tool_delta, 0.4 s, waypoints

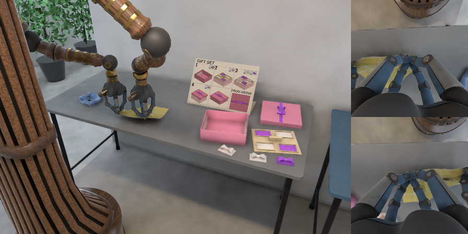R -193 781 1335, 0 100 0, -31 0 95, 1, tips 0 -8 179, 16 0 178, 1 13 179, -13 1 179. L -358 792 1410, 0 100 0, -96 0 -29, 0, tips 0 10 178, 11 -1 179, 1 -10 179, -10 1 179. Base. Camera 858, -1 52 86, 100 3 0

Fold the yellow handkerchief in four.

R501499480500499500499t500526481i465499475m499462471r537499472 L499501478501499499500t500475482i462501471m499536471r538499470 B500500500
